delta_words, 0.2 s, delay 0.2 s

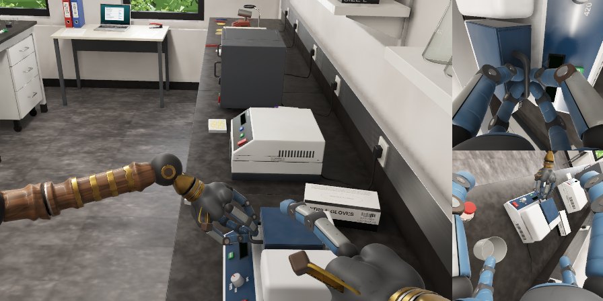R 128 435 451, -31 54 78, 90 -8 42, 195, tips 0 -110 179, 109 0 179, 0 109 179, -109 0 179. L 79 733 955, 75 66 1, -46 53 -71, 14, tips 0 16 178, 18 -2 178, 2 -18 178, -16 0 177. Camera 1795, 1 46 89, 100 -3 0

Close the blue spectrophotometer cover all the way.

R away 1 tipaway 0 L left 4 down 8 away 1 tipleft 1 open 2t500501499i501500500m500499500r499500500
